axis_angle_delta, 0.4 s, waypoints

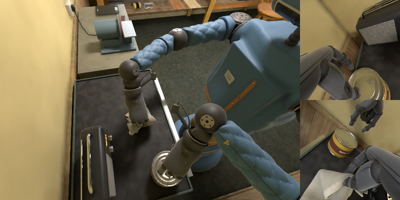R 595 64 120, 0 3 -100, 0 100 3, 0, tips 15 38 124, 24 56 125, 6 45 64, -14 43 57. L 542 249 164, 0 -1 -100, -76 -64 0, 28, tips 17 -16 123, 26 -77 125, 6 -44 75, -13 -41 67. Camera 644 303 670, -17 -51 -84, -97 25 4

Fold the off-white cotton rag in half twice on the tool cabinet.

right position: 0.0 -4.0 7.0; rotation: 0.01 -0.32 0.95 0.7; gripper: 0.0; thumb: 0.3 1.6 -0.5; index: -0.1 -1.5 -0.6; middle: 0.0 0.0 0.0; ring: 0.0 0.0 0.0
left position: 0.0 0.0 -0.1; thumb: 0.0 0.0 0.0; index: 0.0 0.0 0.0; middle: 0.0 0.0 0.0; ring: 0.0 0.0 0.0
